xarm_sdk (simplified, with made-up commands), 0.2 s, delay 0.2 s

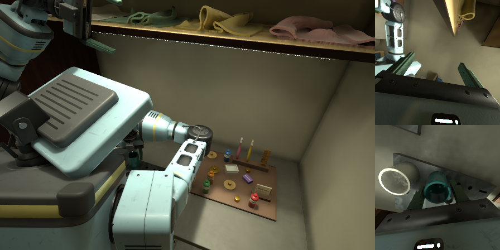R 472 -85 73, 0 0 -100, 16 -99 0, 60. L 355 -129 647, -22 -92 -32, -4 -31 95, 110. Base. Camera -203 -317 734, 82 -2 -57, 0 -100 3
right.set_servo_cartesian([472.0, -84.6, 73.5, 180.0, 0.0, 9.0])
right.set_gripper_position(467)
left.set_servo_cartesian([355.1, -129.5, 647.1, 108.4, 1.6, -12.8])
left.set_gripper_position(850)
base.move(0.0, 0.0, 0.0)

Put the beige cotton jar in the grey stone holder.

right.set_servo_cartesian([472.1, -84.5, 82.4, 180.1, -0.1, 9.0])
right.set_gripper_position(468)
left.set_servo_cartesian([355.2, -129.3, 647.2, 108.4, 1.6, -12.8])
base.move(-0.1, 0.2, 0.0)
